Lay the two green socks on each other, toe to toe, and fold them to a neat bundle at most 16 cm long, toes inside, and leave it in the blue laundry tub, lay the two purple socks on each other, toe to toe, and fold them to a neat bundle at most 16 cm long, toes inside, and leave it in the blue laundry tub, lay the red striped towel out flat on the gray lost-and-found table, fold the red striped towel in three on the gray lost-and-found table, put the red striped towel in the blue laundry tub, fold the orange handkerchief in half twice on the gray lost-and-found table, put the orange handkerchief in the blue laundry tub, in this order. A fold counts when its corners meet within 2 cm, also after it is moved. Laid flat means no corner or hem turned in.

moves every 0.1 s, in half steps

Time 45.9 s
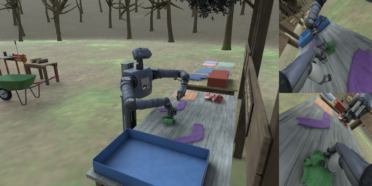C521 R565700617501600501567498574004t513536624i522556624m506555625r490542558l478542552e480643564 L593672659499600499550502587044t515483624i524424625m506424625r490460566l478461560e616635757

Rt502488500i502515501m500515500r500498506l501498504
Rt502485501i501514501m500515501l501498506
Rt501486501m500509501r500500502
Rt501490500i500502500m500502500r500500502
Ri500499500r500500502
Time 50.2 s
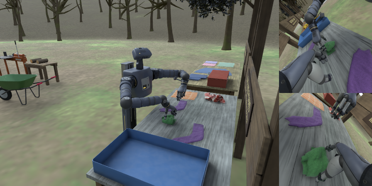C521 R562695610502600501583498556096t515490623i524602625m506605626r490540566l479539560e472639563 L593672659499600499550502587044t515483624i524424625m506424625r490460566l478461560e616635757

R464524435500534500500i500503499
R465522439500534500500
R474514455500534500500
R486506471500536500500
R498496494498536501500
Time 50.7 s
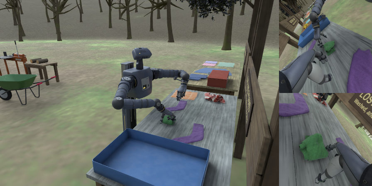C521 R555699598502600501597498525096t515488623i524606624m506606626r490540566l479539560e457640563 L593672659499600499550502587044t515483624i524424625m506424625r490460566l478461560e616635757

R505486513498534501500
R510480524500534500500e521500498
R513480525500534500500
R512480523500534500500
R512478523500536500500
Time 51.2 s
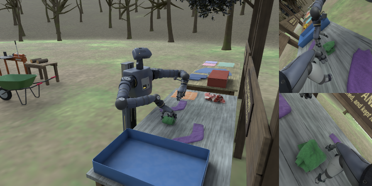C521 R558694604502600500600498493096t515488623i524606624m506606626r490540566l479539560e463641563 L593672659499600499550502587044t515483624i524424625m506424625r490460566l478461560e616635757

R513478525500536500500
R513480525500534500500
R510480524500534500500
R510480524500536500500
R510480524500534500500e564500508
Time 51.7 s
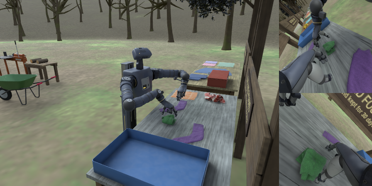C521 R561688610502600499592498460096t515488623i524606624m506606626r490540566l479539560e477644564 L593672659499600499550502587044t515483624i524424625m506424625r490460566l478461560e616635757

R511482521500530500500
R509486516500522500500
R505492511500514500500
R502496504500508500500
R500498500
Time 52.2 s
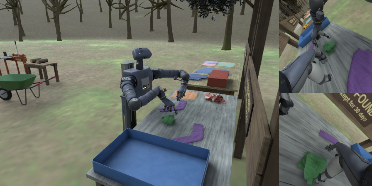C521 R563685613502600499584498446096t515488623i524606624m506606626r490540566l479539560e488644566 L593672659499600499550502587044t515483624i524424625m506424625r490460566l478461560e616635757

hold
hold
R500514504500502500500
R501530506500506500500
R499546509501508502500
R499554509500512500500
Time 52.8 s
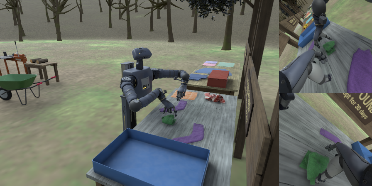C521 R563691615501600499582498443096t515488623i524606624m506606626r490540566l479539560e489648567 L593672659499600499550502587044t515483624i524424625m506424625r490460566l478461560e616635757

R498558510500514500500
R498556510500512500500e513528514
R499546507
R500534504500504500500
R501522502500502500500
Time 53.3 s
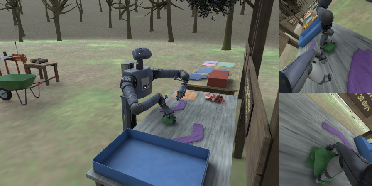C521 R563705617501600499576498436096t515488623i524606624m506606626r490540566l479539560e491656571 L593672659499600499550502587044t515483624i524424625m506424625r490460566l478461560e616635757

R500514500
hold
hold
Rt500509502i500496501m500496500
Rt500517502i500488501m500488500
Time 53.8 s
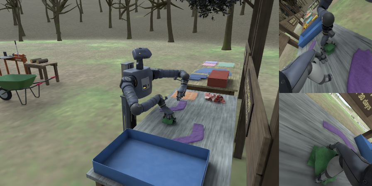C521 R563706617501600499577498436096t515491624i524603625m506605625r490540566l479539560e491656571 L593672659499600499550502587044t515483624i524424625m506424625r490460566l478461560e616635757

Ri500488501
Rt500513500i500489500m500488500
Rt500511500i500489500m500488500
Rt500513500i500489500m500488500
Rt500515500i500489500m500488500
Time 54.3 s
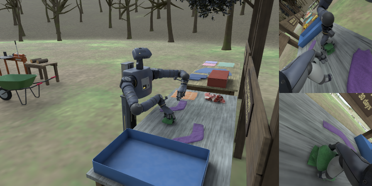C521 R563706617501600499577499436065t514505624i524584626m506586625r490540566l479539560e491656571 L593672659499600499550502587044t515483624i524424625m506424625r490460566l478461560e616635757

Rt501504501i500501500m500499500
Rt501519499i499494499m500494499r500500499l500500499
Rt503533494i499487498m500487497r500500497l501500497 L502500499
Rt504544489i498480497m499481495
Rt504537488i499481496m499481495r500500497
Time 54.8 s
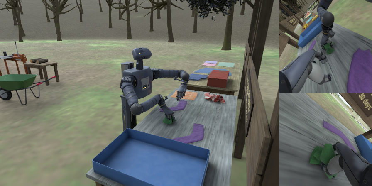C521 R563706617501600499577499436022t517534621i523570624m506572623r490540563l479539557e491656571 L594672659499600499550502587044t515483624i524424625m506424625r490460566l478461560e616635757

Rt501517495m500487498r500500497l501500497
Rt499503500i500492499m500494500
Rt498497502i500496500m500498501r500500497
Rt498496502i500497501m500499501l500500498
Rt498496502i500498501r500501497l500500498
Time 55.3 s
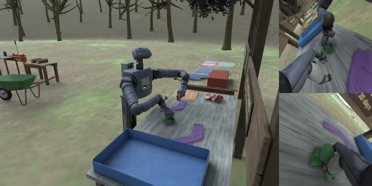C521 R563706617501600499576498436014t517535622i523564624m506564623r490541559l479539554e491656571 L594672659499600499550502587044t515483624i524424625m506424625r490460566l478461560e616635757

Rt498497502m500500501l500501498
Rt499498501i501499500m500500501r500501499l500501499
Rt499498501i501500500r500501501l500501501
Rr500500502l500500502
Rt499497501m500501501r500499503l500500503
Rr500499503
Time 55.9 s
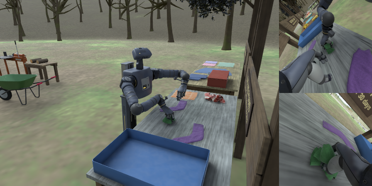C521 R563706617502600499576498436017t516532623i524564625m506565625r490541561l478540555e491656571 L594672659499600499550502587044t515483624i524424625m506424625r490460566l478461560e616635757

Rt499497501r500499503l500500502
Rl501499502
Rr500500502
Rl500500502
Rr500500502l500500501
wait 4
Rl500500501
hold
R497502499
R495492493t499497500
R492476486
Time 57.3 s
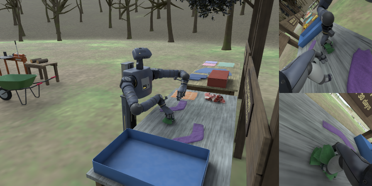C521 R562705616501600499576498436021t516529624i524564625m506566625r490540564l478539559e490656570 L594672659499600499550502587044t515483624i524424625m506424625r490460566l478461560e616635757

R486456478t499500500
R483444475
R484450478
R488464483e484472487
R494482492
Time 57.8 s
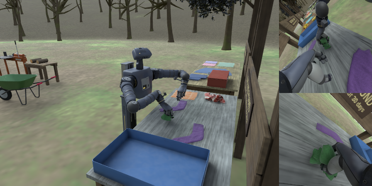C521 R558694610502600499576498436022t515528624i524564625m506566625r490540564l478539559e484649566 L593672659499600499550502587044t515483624i524424625m506424625r490460566l478461560e616635757

R499494498
hold
hold
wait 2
R493496488500502500500
R482492473500504500500
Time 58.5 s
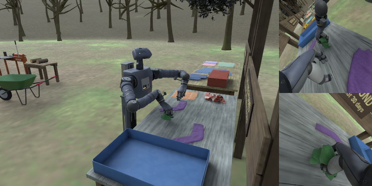C521 R558693610501600499576498436022t515528624i524564625m506566625r490540564l478539559e483648566 L594672659499600499550502587044t515483624i524424625m506424625r490460566l478461560e616635757

R470486454500508500500
R458480437500510500500
R452476427500510500500
R448476424500512500500e406464494
R449476422500514500500e407462501
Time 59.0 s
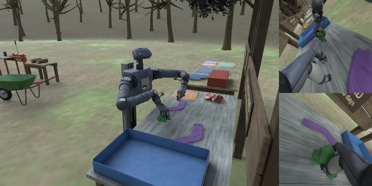C521 R547687592502600499570498428022t515528624i524564625m506566625r490540564l478539559e462641563 L594672659499600499550502587044t515483624i524424625m506424625r490460566l478461560e616635757

R450476423500512500500
R450476423500512500500
R449476422500512500500
R447476422498512501500
R448476424498512501500
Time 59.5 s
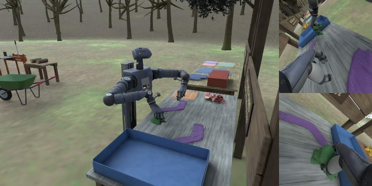C521 R532681570501600499561498421022t515528624i524564625m506566625r490540564l478539559e439633567 L594672659499600499550502587044t515483624i524424625m506424625r490460566l478461560e616635757

R450476423500514500500
R450476423500514500500
R449480422500514500500
R448486420500516500500
R445492417500518500500
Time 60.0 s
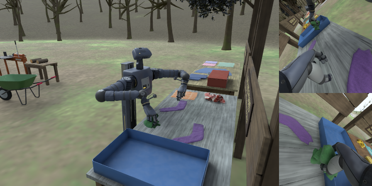C521 R518675549501600499550498413022t515528624i524564625m506566625r490540564l478539559e424628574 L594672659499600499550502587044t515483624i524424625m506424625r490460566l478461560e616635757

R444498415498522501500
R443502413498524501500
R443504413500524500500
R443504413500524500500
R442502414500524500500
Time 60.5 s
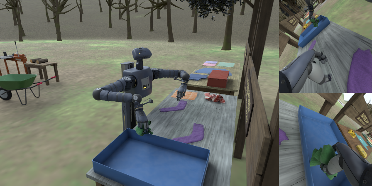C521 R503675524501600499529498404022t515528624i524564625m506566625r490540564l478539559e419626578 L594672659499600499550502587044t515483624i524424625m506424625r490460566l478461560e616635757

R443502413498522501500
R443504413498524501500
R444504415500524500500
R444502415500524500500
R444504415498524501500
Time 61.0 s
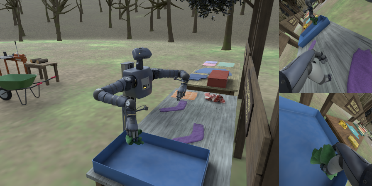C521 R488676503501600499510499400022t515528624i524564625m506566625r490540564l478539559e421627576 L594672659499600499550502587044t515483624i524424625m506424625r490460566l478461560e616635757

R445508417498522501500
R449516422498520501500
R454528428498520501500e533510480
R460542437498518501500e534508479
R464548441498514501500
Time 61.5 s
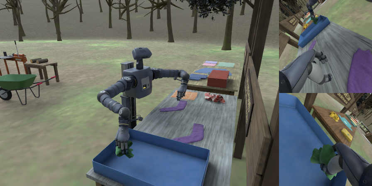C521 R474681481500600499489499401022t515528624i524564625m506566625r490540564l478539559e430630571 L594672659499600499550502587044t515483624i524424625m506424625r490460566l478461560e616635757

R466550445498514501500
R467554449498514501500
R476552460498510501500
R485548474500506500500
R493542488
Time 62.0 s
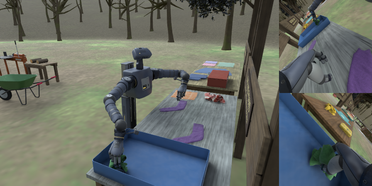C521 R465697467500600499478499403022t515528624i524564625m506566625r490540564l478539559e442636566 L594672659499600499550502587044t515483624i524424625m506424625r490460566l478461560e616635757

R498538496
R502528499
R500518500
R501510502
hold
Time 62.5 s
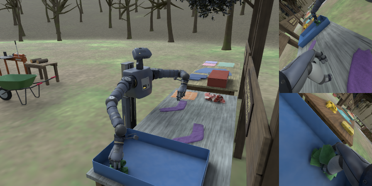C521 R465704467500600498478498403022t515528624i524564625m506566625r490540564l478539559e445639566 L594672659499600499550502587044t515483624i524424625m506424625r490460566l478461560e616635757

R500498500
hold
hold
hold
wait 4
Rt500501500i500501501m500501500 L504504516t500499500i500501500
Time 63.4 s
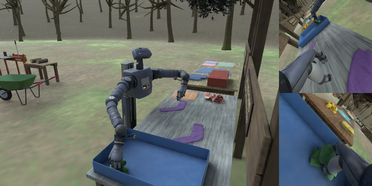C521 R465703466500600498478498403022t515528624i524564625m506566625r490540564l478539559e445639566 L594672659499600499550502587044t515483624i524424625m506424625r490460566l478461560e616635757

Rt500492501i500508502m500508501r500500501 L511508532500498500500t500494499i500503499m500503499r500500499l501500499
Rt500480501i500521501m500520501 L521514554500496500500t500498500i500502500m500502500r499500500l501500500
Rt500473500i500527500m500525500r500500502l500500501 L529518573500496500500t500494499i500503499m500503499r500500499l500500499
Rt500479499i500521499m500520499 L533522584500496500500t500501500i500499500m500499500r500500501l500500501
L535524587i500499500m500500501
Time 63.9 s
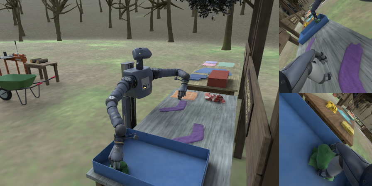C521 R465703467500600498478498403072t515503625i524591626m506591626r490540566l478539560e445639566 L600676675499600498547502588036t515478624i524427625m506426624r490460565l479461559e609634774

L533524588500496500500i500499501
L534524590500496500500
L536524589500496500500
L536524589500496500500
R500492500 L536524589503496501500
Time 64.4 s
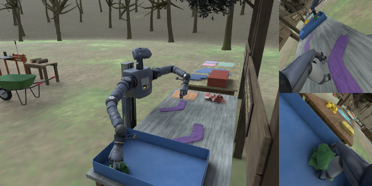C521 R465703467500600498478498403080t515499624i524594626m506594625r490540566l478539560e445639566 L609683700500600498544502590039t515480624i524426626m506426626r490460566l479461560e593628794

R500480500 L535524587503496501500
R500464500 L533522584500496500500e458482535
R501450502 L531522578
R503442507 L523516560500498500500
R512440517 L515510539
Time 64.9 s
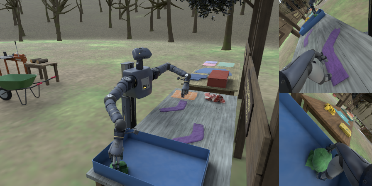C521 R465693467500600498478498403080t515499624i524594626m506594625r490540566l478539560e441635567 L618688722499600498541502591039t515480624i524426626m506426626r490460566l479461560e583622802

R522442532 L508504518
R533444547
R538446553
R538448553
R531462541
